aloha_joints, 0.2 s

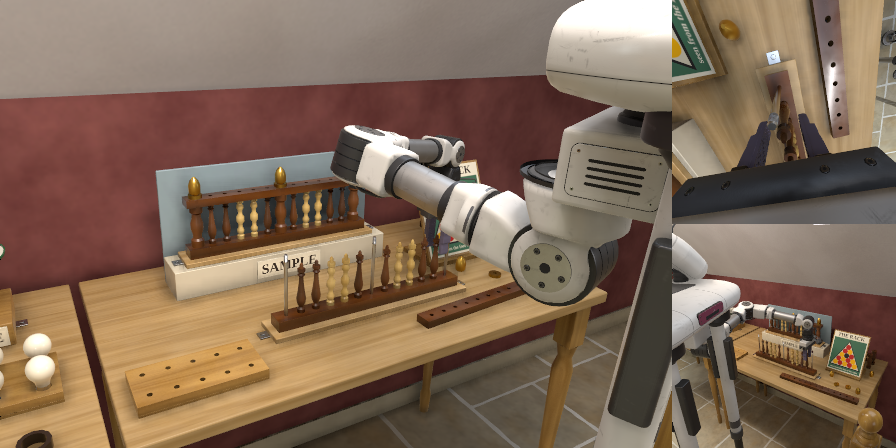R joints 4 99 101 90 81 80 21, 616 -416 122, 0 0 -100, -92 39 0, 40. Torso joints 632. Base. Camera 81 684 635, 56 -74 -36, -79 -61 3
[0.073, 1.733, 1.756, 1.563, 1.408, 1.394, 0.365, 0.36, 0.632, 0.000, 0.000, 0.000]

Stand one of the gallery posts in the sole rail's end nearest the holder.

[0.072, 1.741, 1.748, 1.564, 1.400, 1.402, 0.366, 0.36, 0.632, 0.000, 0.000, 0.000]
